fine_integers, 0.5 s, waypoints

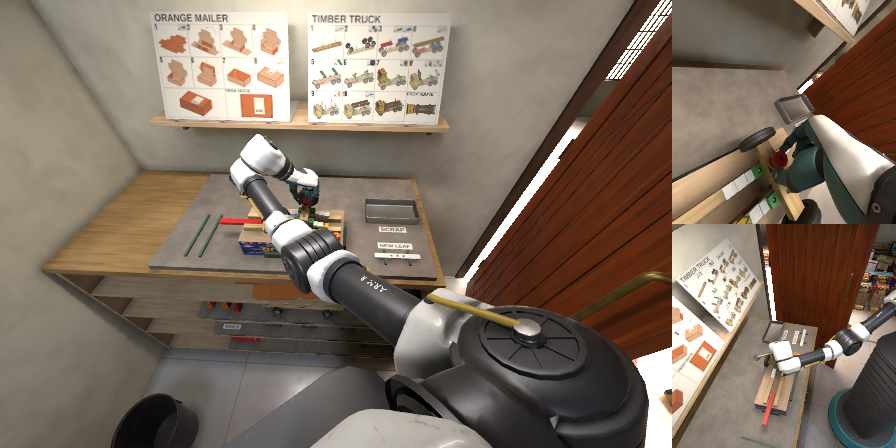R 613 -284 189, 0 0 -100, -7 -100 0, 13, tips 14 27 125, 15 65 125, 6 44 74, -10 40 66, -22 39 60. Base. Head -33 46. Camera 62 -45 689, 59 -37 -72, -54 -84 0
61315,-28439,18940,31392,-1052,61,1271,1352,2681,12470,1539,6541,12538,627,4364,7419,-1014,3993,6559,-2152,3889,5959,0,0,0,-5673,8004

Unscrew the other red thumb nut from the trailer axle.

61308,-28478,18956,29315,11426,16,0,1449,3771,12129,1633,5704,12260,632,4382,6951,-1010,4042,6129,-2047,3992,5491,2,15,-1,-5559,7982
